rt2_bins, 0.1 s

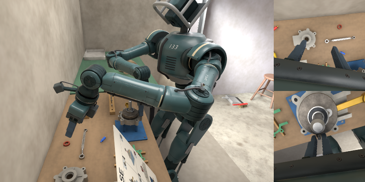R 304 108 116, -1 -1 -100, -30 -96 1, 14. L 615 254 220, 35 -22 -91, -53 -85 0, 68. Base. Camera 606 782 598, -34 -83 -44, -93 37 2

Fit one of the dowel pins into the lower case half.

0 128 128 129 128 128 128 205 128 128 128 128 128 128 97 128 128 128
